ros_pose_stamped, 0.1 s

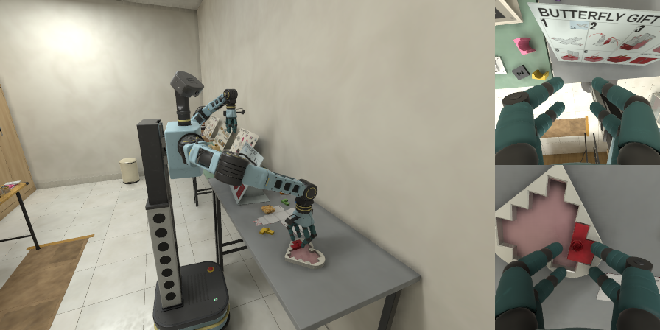R 459 -470 39, 0 0 -100, -35 94 0, 33, tips 19 -26 131, 19 24 131, -19 23 131, -19 -23 131. L 343 269 363, 0 0 -100, 0 -100 0, 34, tips 19 25 131, 19 -25 131, -19 -25 131, -19 25 131. Base. Camera 41 -1141 615, 26 91 -32, 96 -28 0
right_pose: {position: {x: 0.4587, y: -0.4699, z: 0.0390}, orientation: {x: -0.177, y: 0.984, z: 0.002, w: 0.001}}
right_gripper: {position: 0.0333}
right_thumb: {thumb_x: 0.0186, thumb_y: -0.0257, thumb_z: 0.1310}
right_index: {index_x: 0.0186, index_y: 0.0238, index_z: 0.1307}
right_middle: {middle_x: -0.0186, middle_y: 0.0228, middle_z: 0.1311}
right_ring: {ring_x: -0.0186, ring_y: -0.0229, ring_z: 0.1310}
left_pose: {position: {x: 0.3433, y: 0.2691, z: 0.3631}, orientation: {x: 1.000, y: 0.000, z: 0.000, w: 0.001}}
left_gripper: {position: 0.0340}
left_thumb: {thumb_x: 0.0186, thumb_y: 0.0251, thumb_z: 0.1312}
left_index: {index_x: 0.0186, index_y: -0.0251, index_z: 0.1313}
left_middle: {middle_x: -0.0186, middle_y: -0.0251, middle_z: 0.1313}
left_ring: {ring_x: -0.0186, ring_y: 0.0251, ring_z: 0.1313}
base: {forward: 0.0000, left: 0.0000, turn_left: 0.000}

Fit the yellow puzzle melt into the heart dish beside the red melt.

right_pose: {position: {x: 0.4561, y: -0.4644, z: 0.0581}, orientation: {x: -0.198, y: 0.980, z: -0.002, w: -0.001}}
right_gripper: {position: 0.0340}
right_thumb: {thumb_x: 0.0186, thumb_y: -0.0248, thumb_z: 0.1308}
right_index: {index_x: 0.0186, index_y: 0.0260, index_z: 0.1316}
right_middle: {middle_x: -0.0186, middle_y: 0.0247, middle_z: 0.1311}
right_ring: {ring_x: -0.0186, ring_y: -0.0244, ring_z: 0.1313}
left_pose: {position: {x: 0.3432, y: 0.2691, z: 0.3631}, orientation: {x: 1.000, y: 0.000, z: 0.000, w: 0.001}}
left_gripper: {position: 0.0341}
left_thumb: {thumb_x: 0.0186, thumb_y: 0.0246, thumb_z: 0.1313}
left_index: {index_x: 0.0186, index_y: -0.0246, index_z: 0.1315}
left_middle: {middle_x: -0.0186, middle_y: -0.0246, middle_z: 0.1315}
left_ring: {ring_x: -0.0186, ring_y: 0.0246, ring_z: 0.1314}
base: {forward: 0.0000, left: 0.0001, turn_left: 0.000}
